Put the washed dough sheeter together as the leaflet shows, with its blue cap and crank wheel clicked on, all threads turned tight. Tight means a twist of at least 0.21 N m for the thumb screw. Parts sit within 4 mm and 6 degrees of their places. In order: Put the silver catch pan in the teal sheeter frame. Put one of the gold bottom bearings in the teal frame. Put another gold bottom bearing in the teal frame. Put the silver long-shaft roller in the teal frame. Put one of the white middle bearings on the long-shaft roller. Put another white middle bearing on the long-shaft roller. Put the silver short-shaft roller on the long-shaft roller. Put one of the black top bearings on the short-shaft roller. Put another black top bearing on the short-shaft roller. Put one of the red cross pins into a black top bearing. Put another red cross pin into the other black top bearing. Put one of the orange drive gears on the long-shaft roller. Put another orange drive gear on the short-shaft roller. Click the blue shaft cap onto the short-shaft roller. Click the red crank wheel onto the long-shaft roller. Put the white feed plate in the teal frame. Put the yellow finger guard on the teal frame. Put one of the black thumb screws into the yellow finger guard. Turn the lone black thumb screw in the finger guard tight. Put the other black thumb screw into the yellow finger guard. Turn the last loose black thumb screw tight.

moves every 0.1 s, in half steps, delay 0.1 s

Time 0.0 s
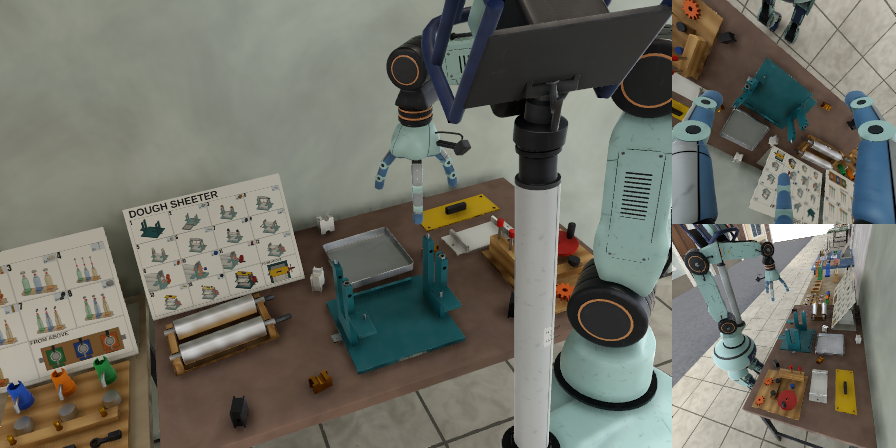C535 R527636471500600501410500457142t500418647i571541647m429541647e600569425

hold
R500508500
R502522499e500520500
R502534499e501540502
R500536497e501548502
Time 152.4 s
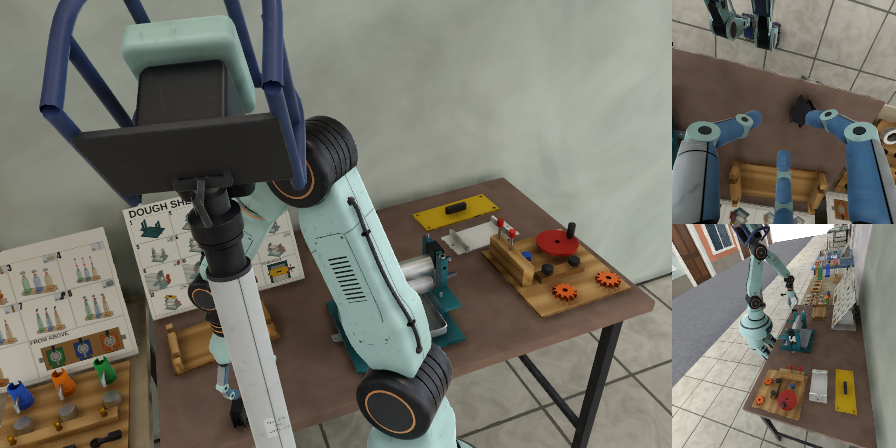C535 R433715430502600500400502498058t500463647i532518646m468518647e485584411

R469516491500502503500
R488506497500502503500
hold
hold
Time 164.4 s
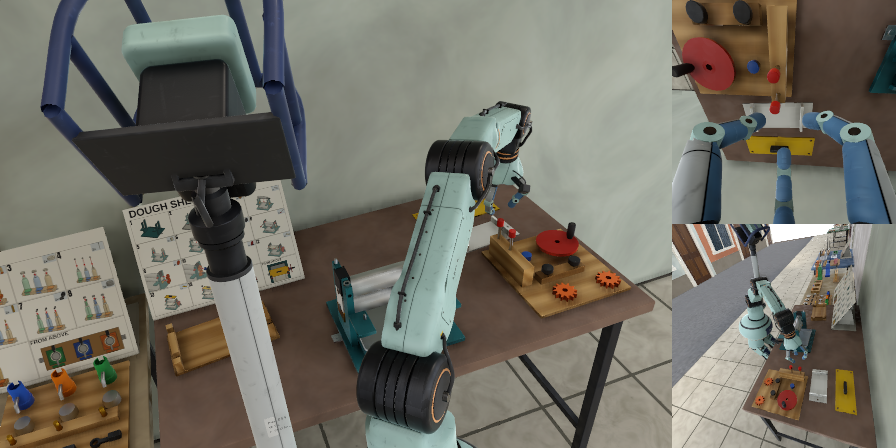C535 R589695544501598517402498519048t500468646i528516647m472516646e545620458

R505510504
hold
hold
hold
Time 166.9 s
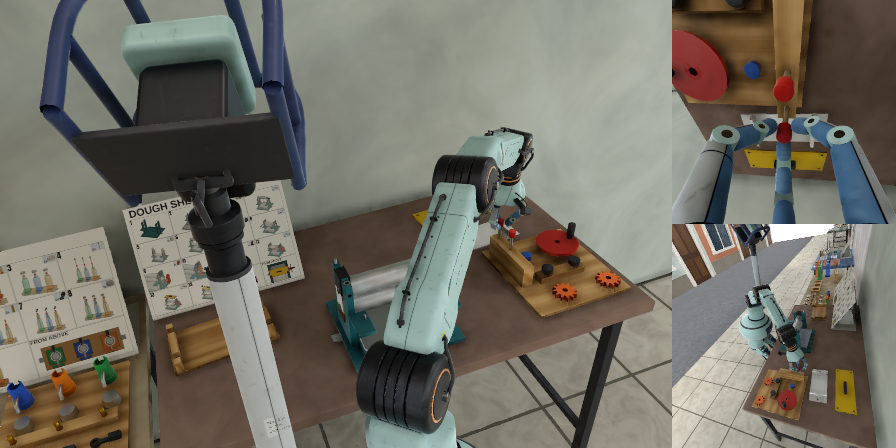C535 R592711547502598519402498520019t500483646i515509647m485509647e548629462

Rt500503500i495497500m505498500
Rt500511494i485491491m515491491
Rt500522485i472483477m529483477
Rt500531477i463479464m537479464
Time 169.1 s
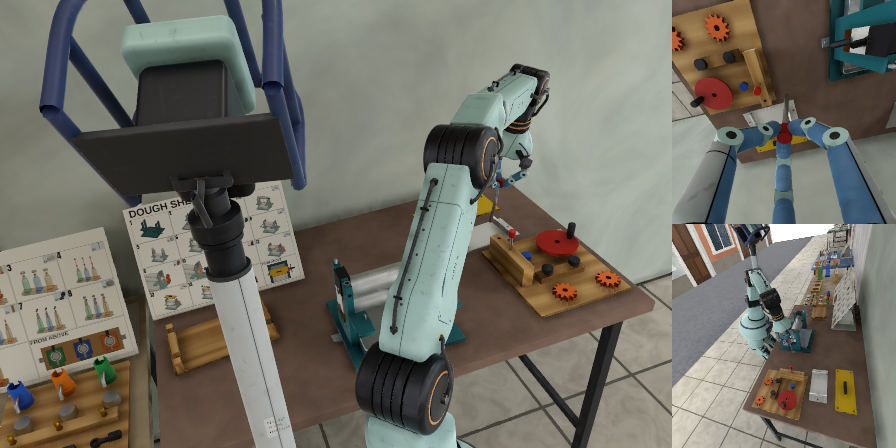C535 R583669527489599511411485543010t500488645i512507646m488506646e543607448

R479478451485528523500
R481484452485530523500
R482490454486530522500
R483490456486530522500
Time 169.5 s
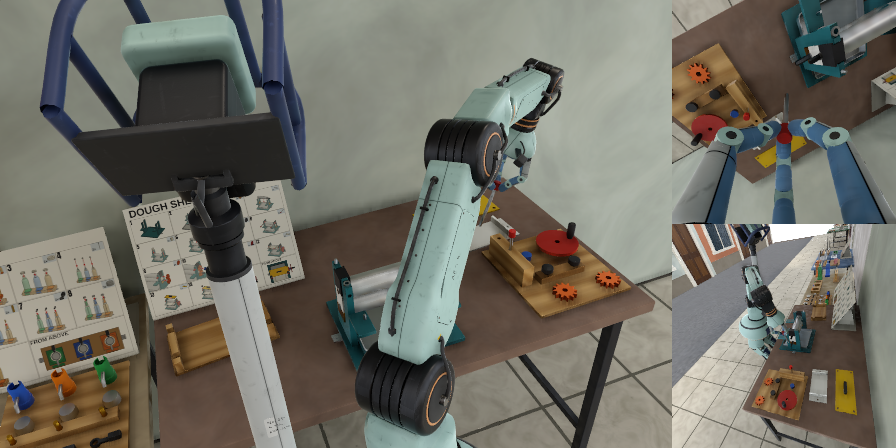C535 R579664517475597506426477563010t500488645i512507646m488506646e543603443

R484492457486528522500
R485496459486528522500
R485498459485528520500
R486500461485528520500
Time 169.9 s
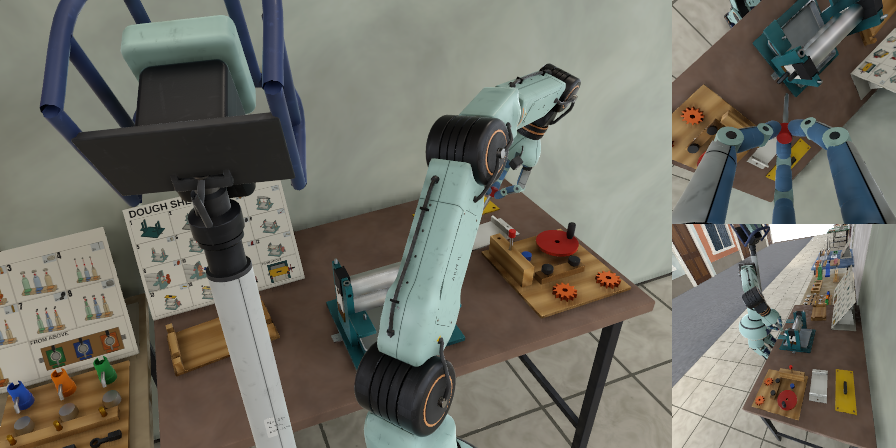C535 R575662507461592504446473579010t500488645i512507646m488506646e543599439

R486502461485530520500
R486504461485530520500
R488504462485528520500
R486504463488528521500
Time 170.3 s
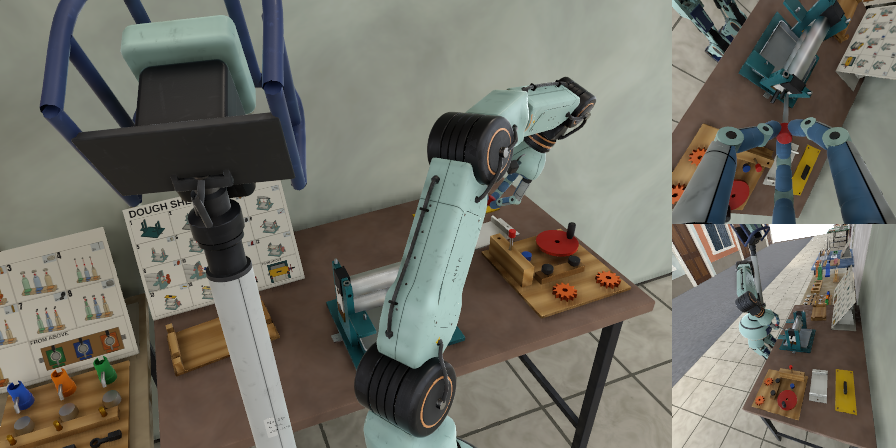C535 R571663498448585505469476592010t500488645i512507646m488506646e544597435

R487506465488528521500
R487508465485528520500
R487508465485528520500
R487510465485528520500
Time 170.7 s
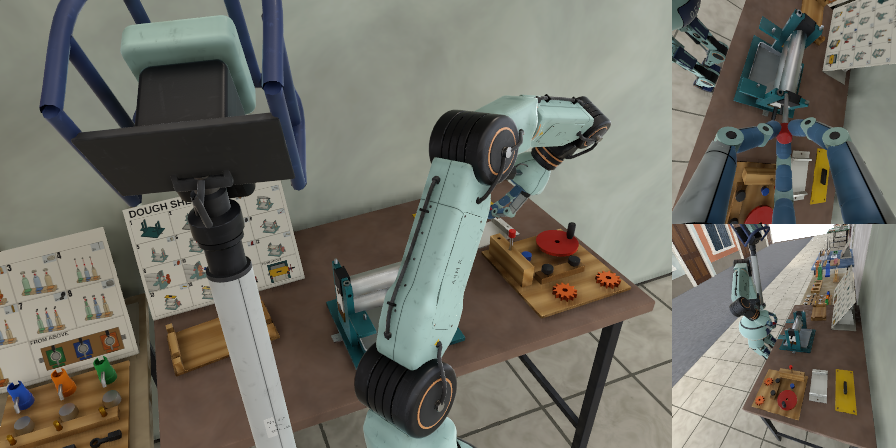C535 R568664491437577509493482598010t500488645i512507646m488506646e544594431

R489510464485528520500
R490512465485528520500
R488512467486528522500
R488512467485528523500
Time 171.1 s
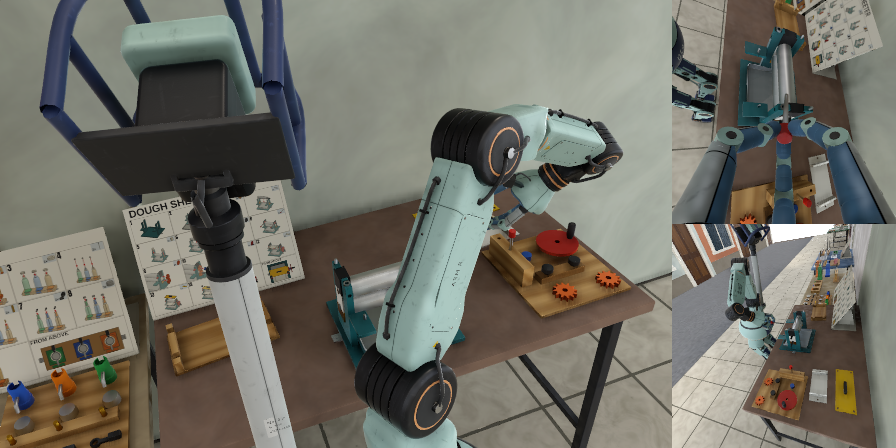C535 R565666483428568516517494598010t500488645i512507646m488506646e544592427

R488512469485524520500
R494508482491514511500
R498502494498504504500
hold
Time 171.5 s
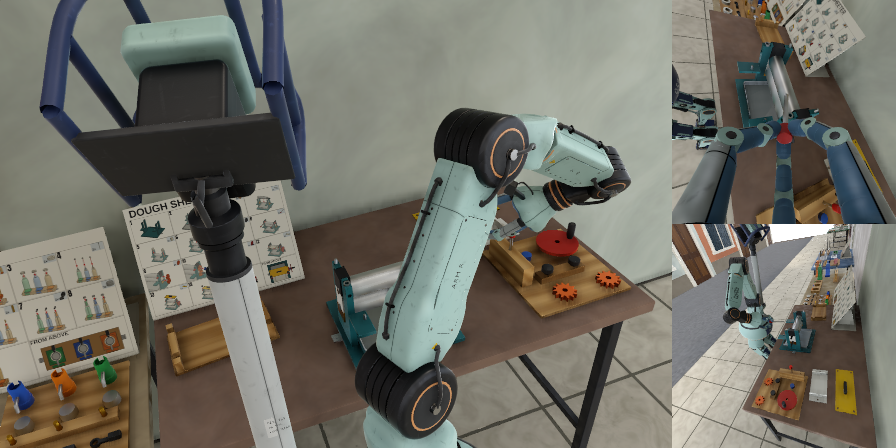C535 R563668478423560522531504595010t500488645i512507646m488506646e545591424

hold
R495508486494512509500
R490514473488524518500t500528480i464479466
R489516468486526522500
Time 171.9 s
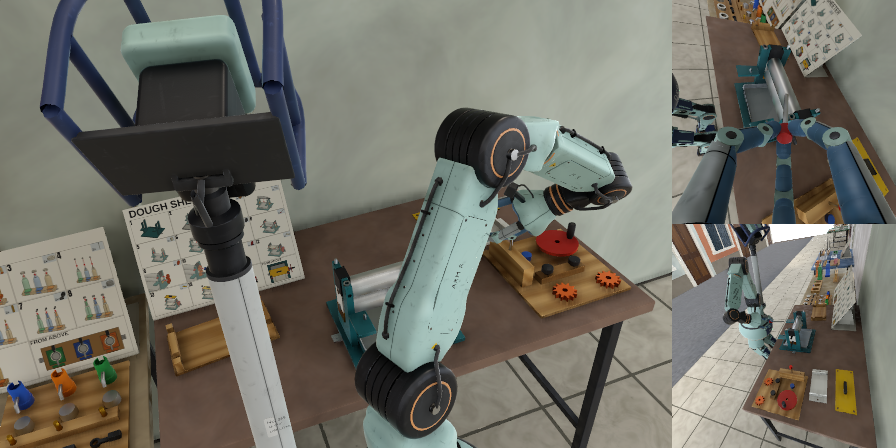C535 R562669477422557525536509593010t500488645i512507646m488506646e545591423

R489516468485526523500
R489518471485526523500
R489518471486526522500
R488518469486526522500
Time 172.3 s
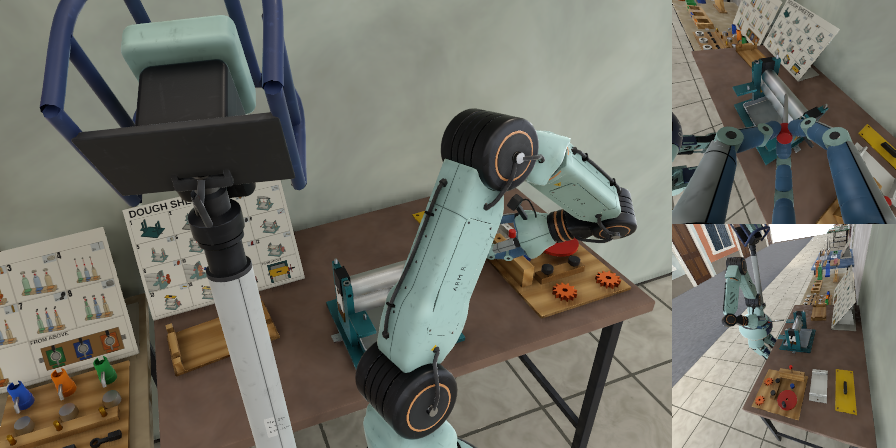C535 R560673470419547536551526582010t500488645i512507646m488506646e547590421

R489518471485526523500
R490520473485526523500
R490522473486526525500
R490522473487526524500
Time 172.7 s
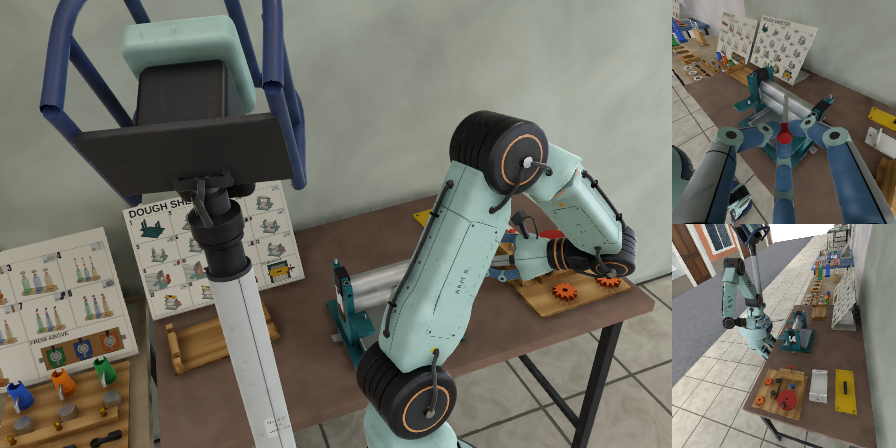C535 R558676465420538546559542569010t500488645i512507646m488506646e549590418

R490522473487524524500
R491522474487524524500
R493522476487524524500
R491522477489524525500
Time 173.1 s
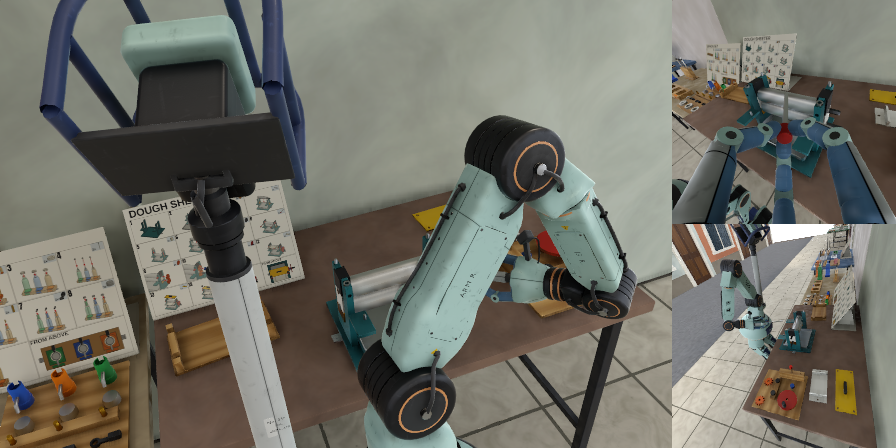C535 R556681459425527560562561550010t500488645i512507646m488506646e554592416

R491526477489524525500
R492526479489526525500
R493526480487526527500
R494528482490524527500
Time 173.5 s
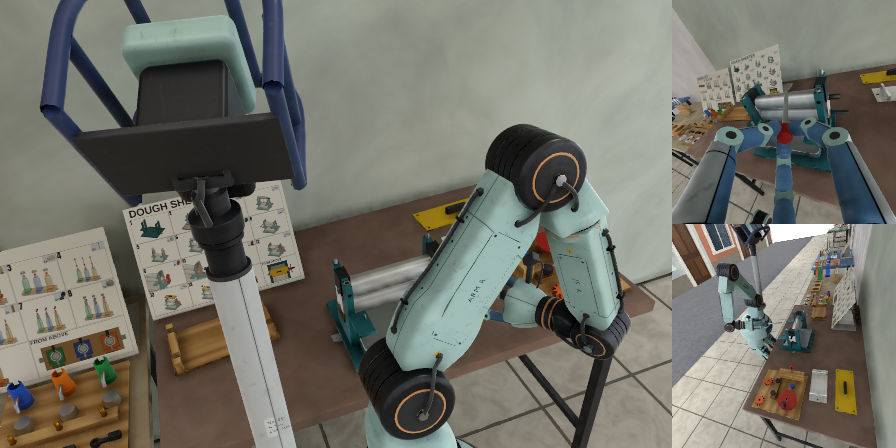C535 R554687454433519572556576533010t500488645i512507646m488506646e561595413

R497530485490524527500
R499534491490524527500
R500536497491522526500
R508538511492520523500
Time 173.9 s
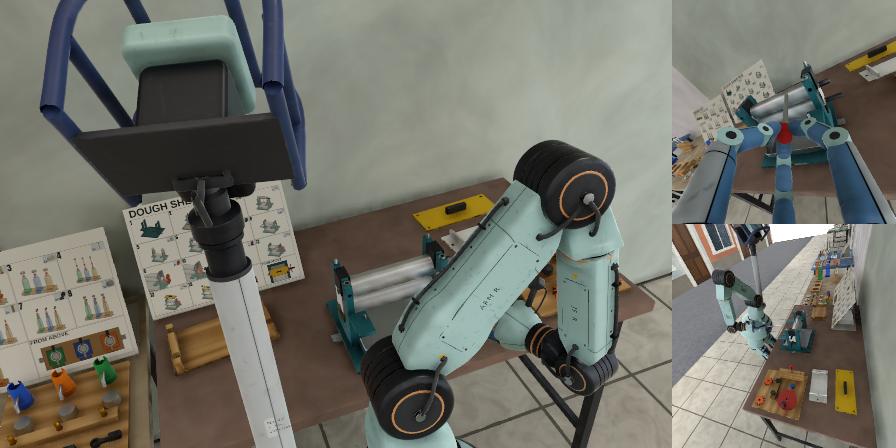C535 R554693452444511582544588517010t500488645i512507646m489506646e570601411

R515538524493518517500
R514528522495512511500
R507514513497506507500
R503506505
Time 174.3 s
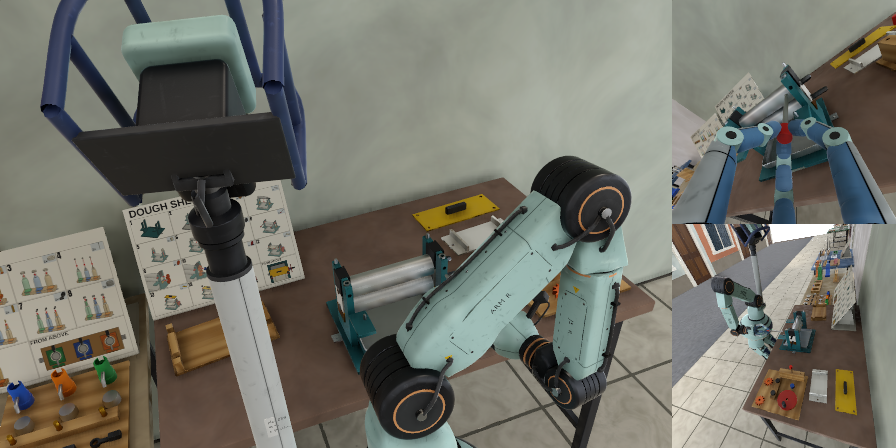C535 R557700456452508587534594509010t500488645i512507646m489506646e578609413

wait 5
Rt500528481i464479465
hold
hold
R491500511503510500500
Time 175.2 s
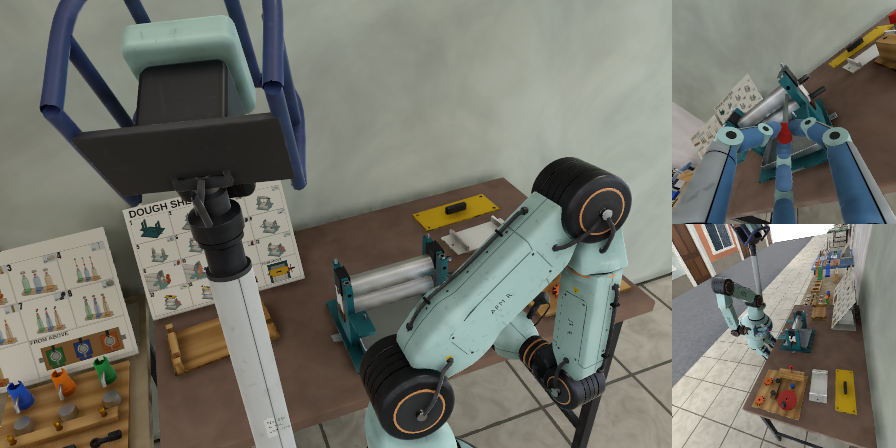C535 R557701457453508588533594509010t500488645i512507646m489506646e579610414

R483502524506516501500
R485502523504512502500
R491502519
R494500516
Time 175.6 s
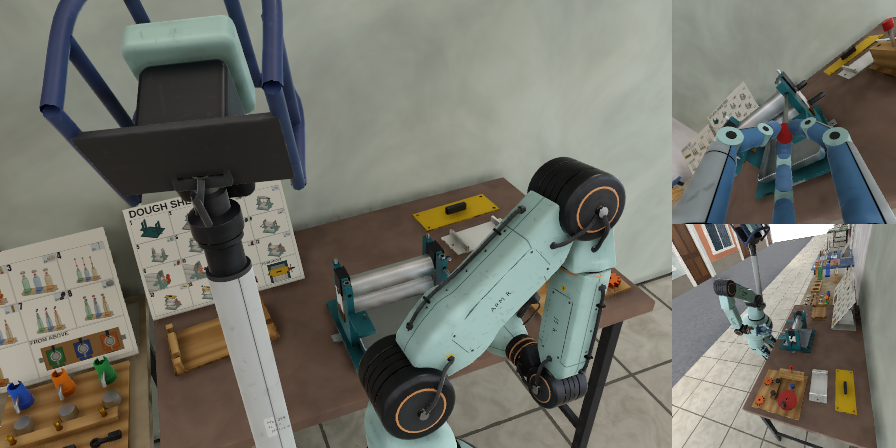C535 R554701461460506591533594509010t500488645i512507646m489506646e578611417

R494500516
R497500510
hold
hold
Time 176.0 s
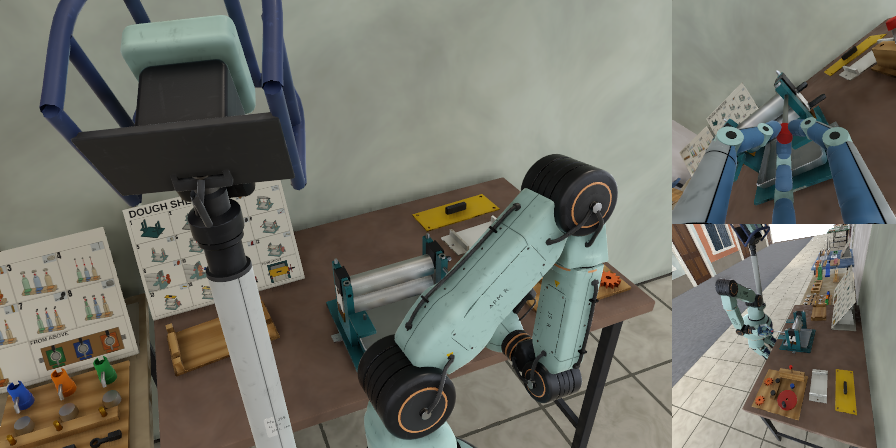C535 R553701464460506591533594509010t500488645i512507646m489506646e577612421

R494500516
R487500534
R486500542
R486500539
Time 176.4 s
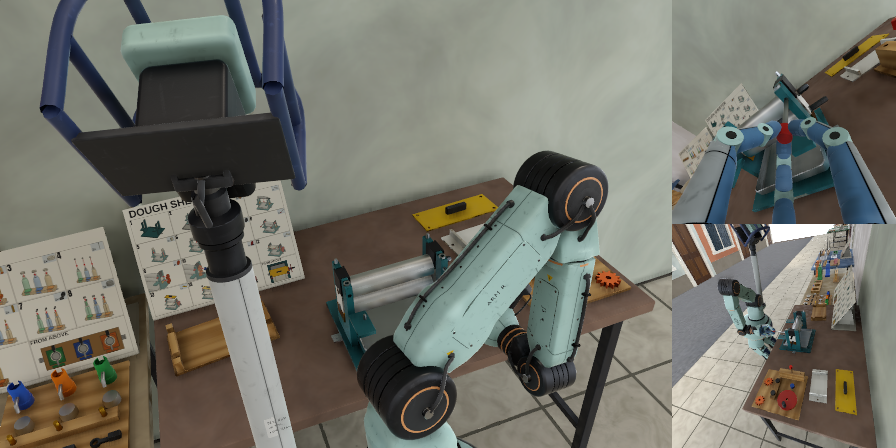C535 R552701468460506591533594509010t500488645i512507646m489506646e575612424

R488500538
R488500538
R488500538
R488500538
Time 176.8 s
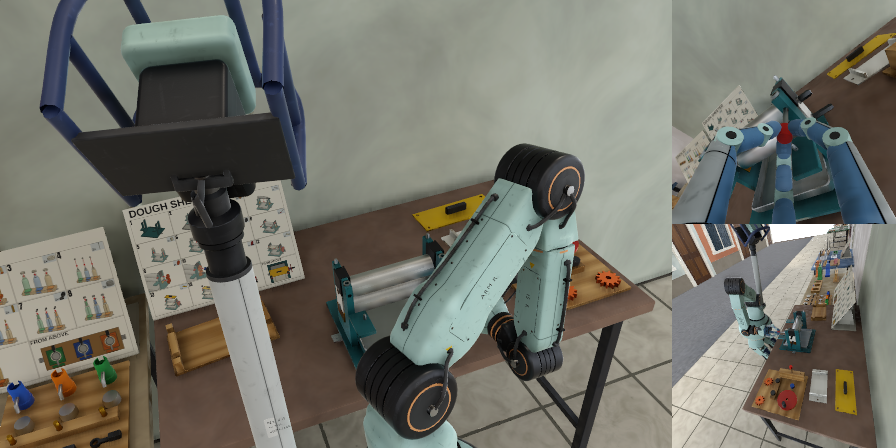C535 R549701477460505591533594509010t500488645i512507646m489506646e570612432

R488500535
R489500533
R491500526
R494500519
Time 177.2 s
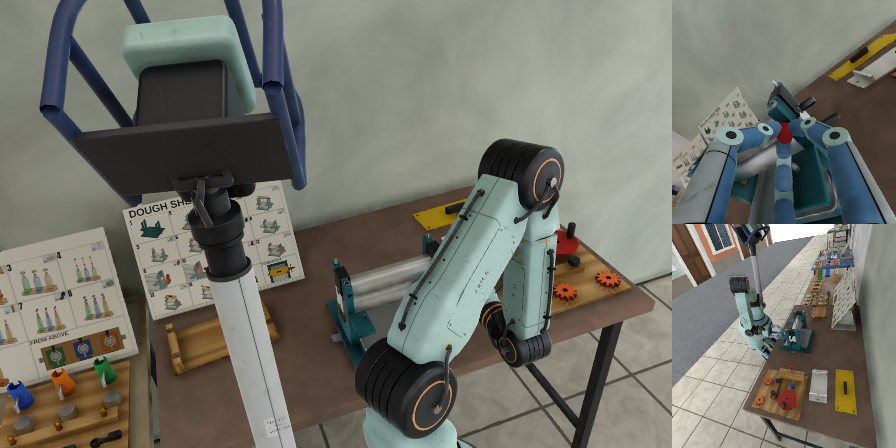C535 R547701485460505591533594509010t500488645i512507646m489506646e564612437

R497500510
R498500504
hold
Rt501527482
Rt500521487i471482475m529484477
Rt500507496i489493493m511494494
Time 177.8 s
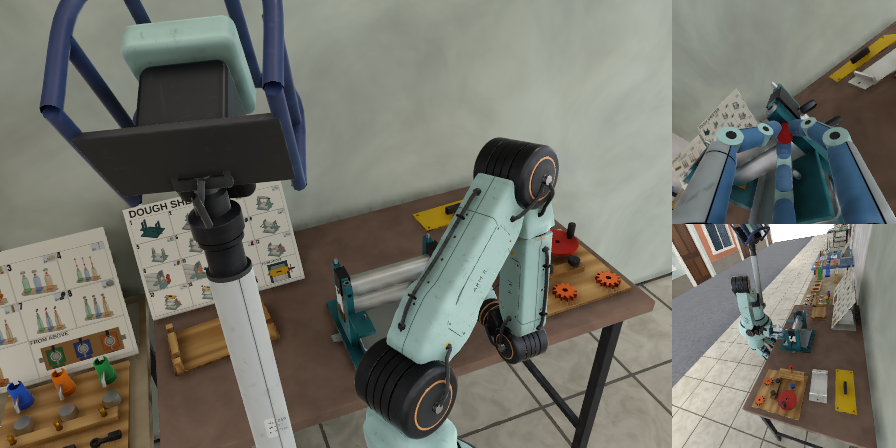C535 R546701486460505591533594509010t500488645i512507646m489507646e563611439

R500500503t500499500i501500500m499500500
Rt500497500i502501500m497501500
Rt500495500i503502500m496502500
Rt500488501i509505500m490506500
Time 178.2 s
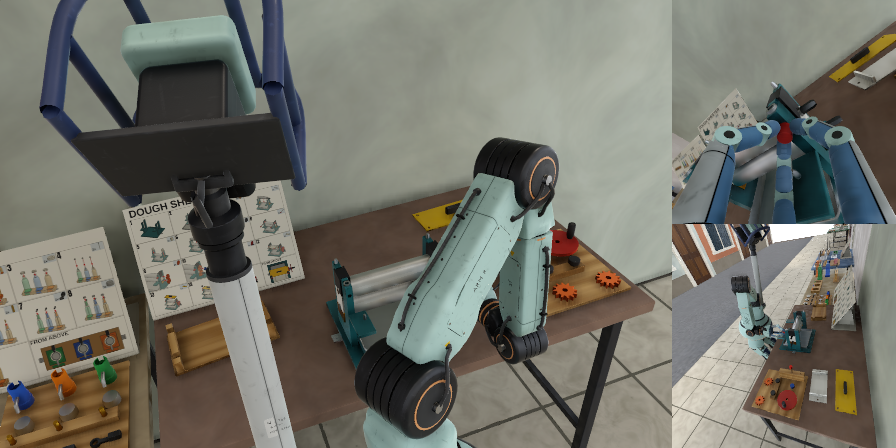C535 R546701486460505591533594509014t500486645i514508646m487508646e563611439

Rt500485502i509506500
Rt500485502i505504500m494503500
Rt500488502i502501500
Rt500496501
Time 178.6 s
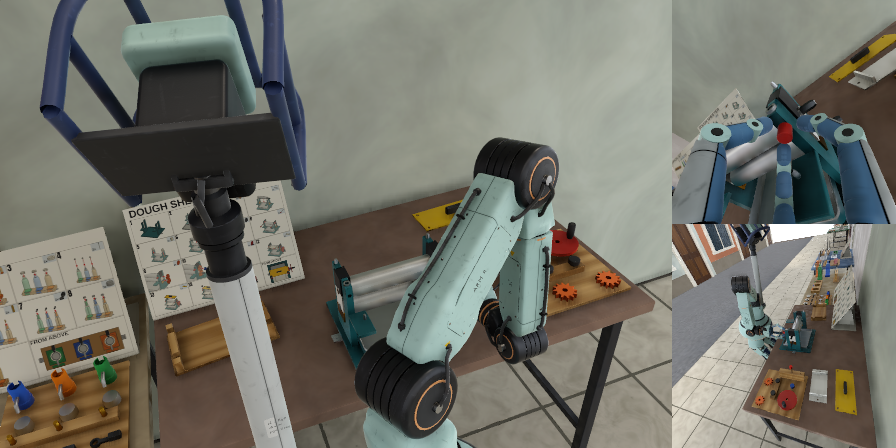C535 R546701486460505591533594509036t500473646i523513646m478513646e563612439

Rt500503500
Rt500505500
Rt500504500
Rt500503500
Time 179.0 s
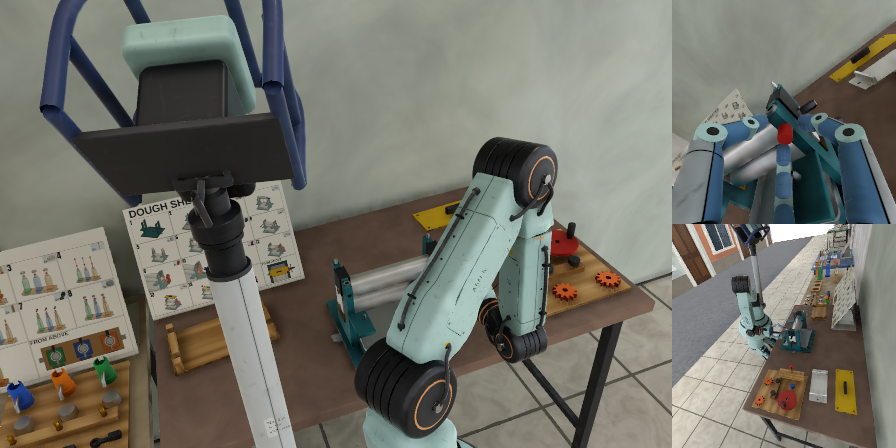C535 R546701487460505591533594509038t500471646i523513646m477513646e563611439

hold
Rt500502500
R500500497
R502500496
hold
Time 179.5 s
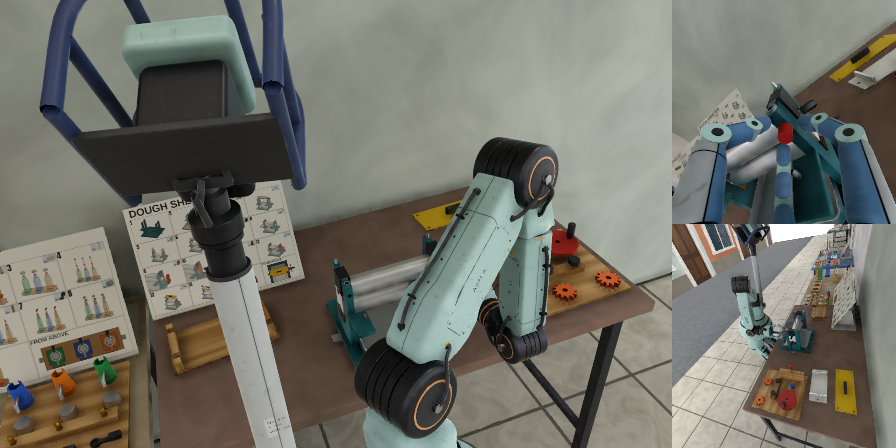C535 R546701486460505591533594509036t500474646i523513646m477513646e563611439

R500502497t500499500
R501500494
R503500493
R503500493
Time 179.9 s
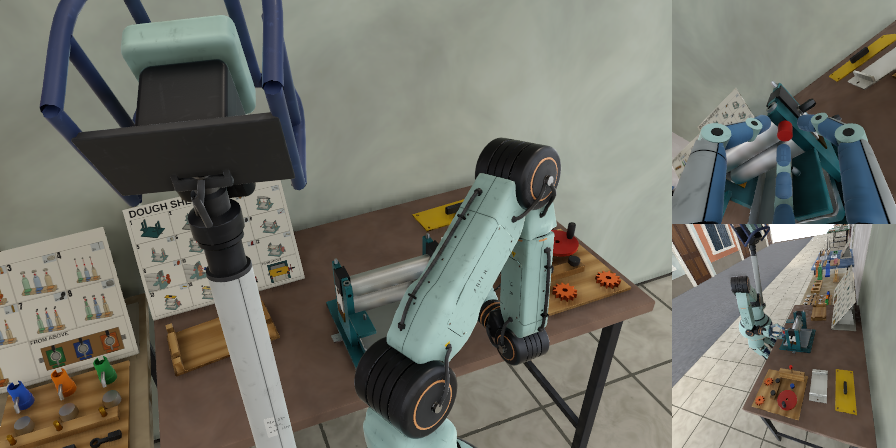C535 R547701485460505591533594509036t500474646i523513646m477513646e563611438

hold
R499500498
hold
hold
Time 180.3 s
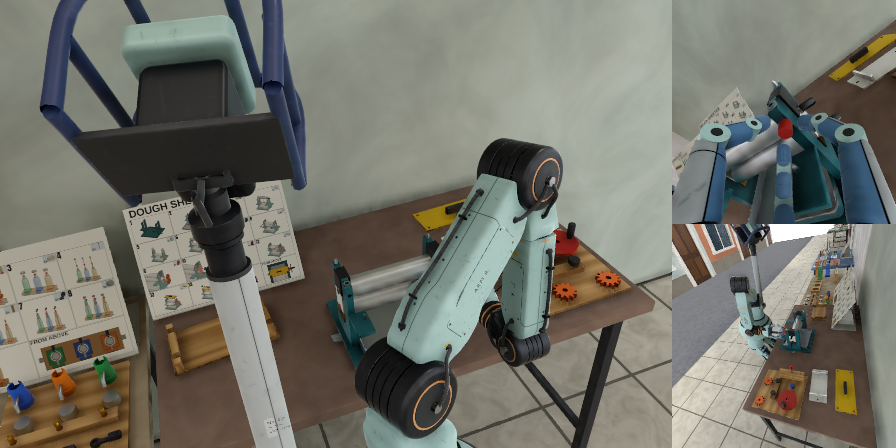C535 R547701484460505591533594509036t500474647i523513646m477513646e564611438

R511498475
R521492453500498500500
R519472454502492499500
R509452471503484498500
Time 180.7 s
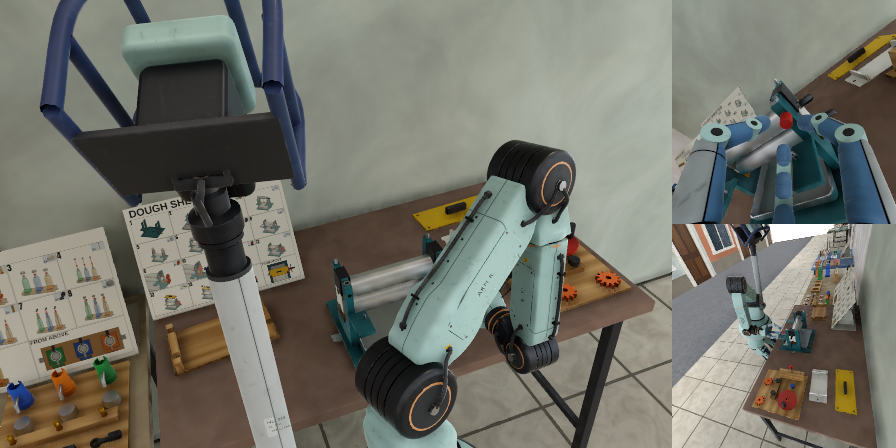C535 R549699478459505591533594509036t500474647i523513646m477513646e567611433

R495446493505474497500
R484450512507468495500
R479456522507466495500
R476460525507466495500
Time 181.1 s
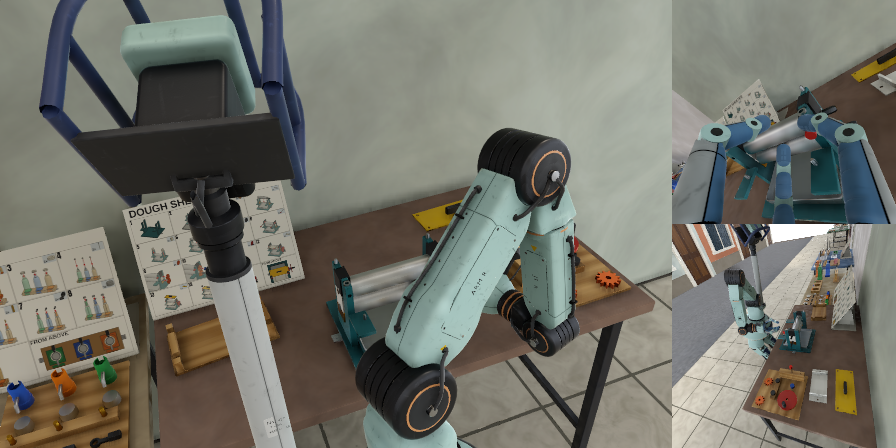C535 R547688477442504581533592519036t500474647i523513646m477513646e562602428

R473466524505466494500
R472470523501466492500
R474470521500466490500
R474472521500466490500
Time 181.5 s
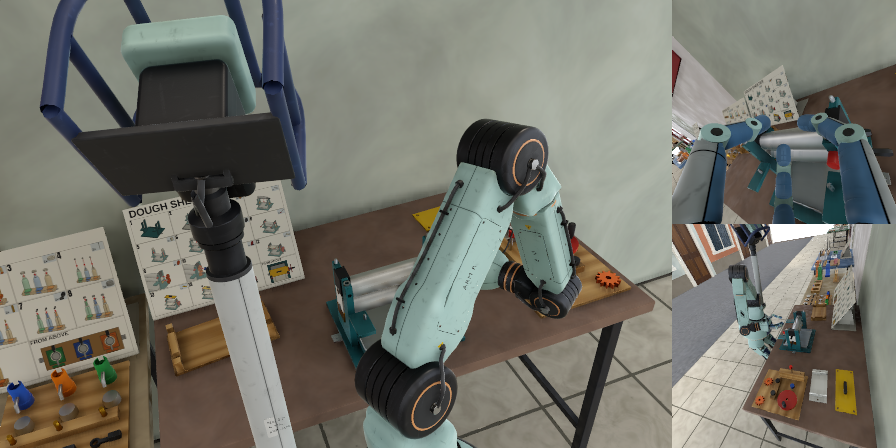C535 R541681482423507563532590529036t500474647i523513646m477513646e554599430

R474474521499468488500
R472474520498468487500
R472474520497468485500
R472476520496470484500
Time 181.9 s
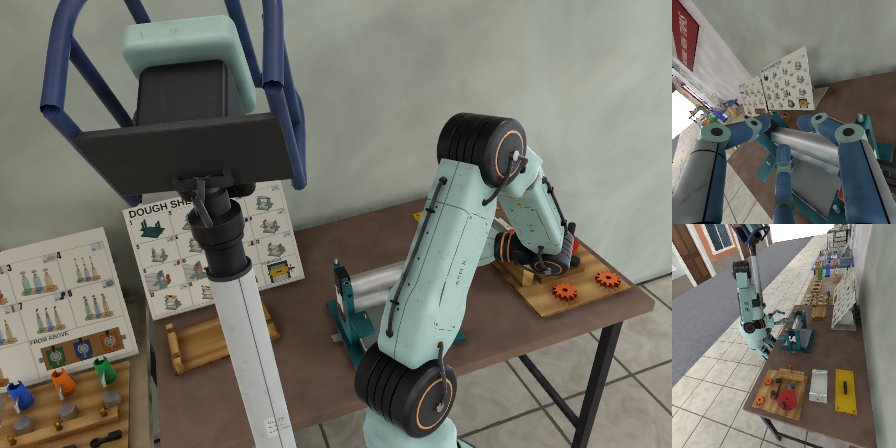C535 R534675486411516542532587536036t500474647i523513646m477513646e547596431

R475478520497472482500
R478480518497474482500
R487486509497484490500
R495494503
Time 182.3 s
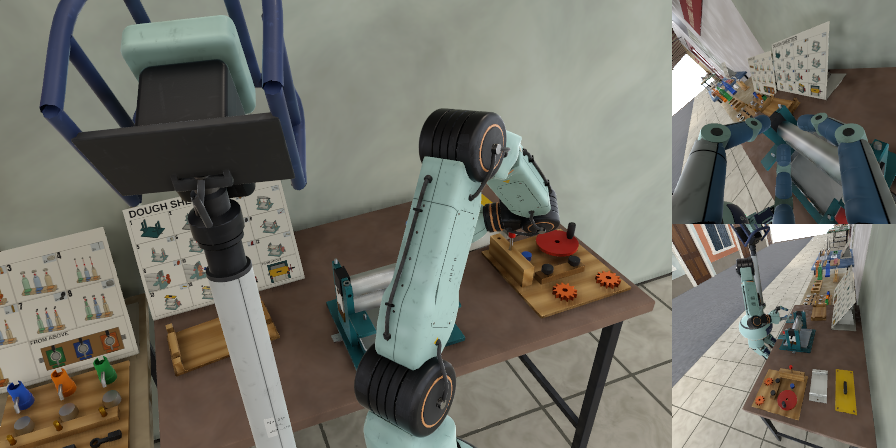C535 R529671489407529523536584541036t500474647i523513646m477513646e540594433

R500500500500500500500
hold
R500500500
hold
B500499500
B498496500
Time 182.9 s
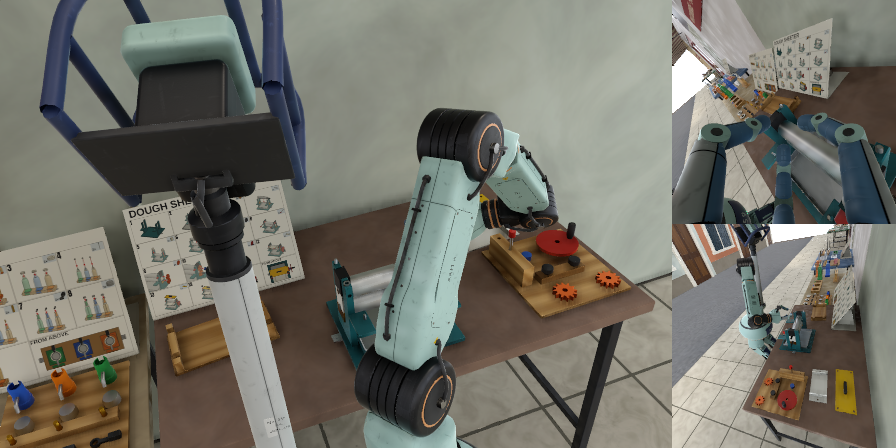C535 R529671489407529522536584541036t500474647i523513646m477513646e539594433

B496492500
B493488500
B491484500
B489480500
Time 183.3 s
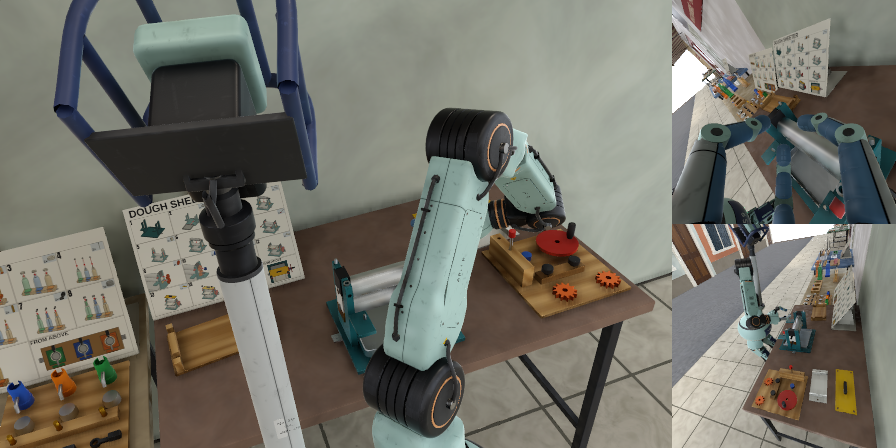C535 R533671488407529522536584541036t500474647i523513646m477513646e543594432

B487477500
B485474500
B484471500
B482468500
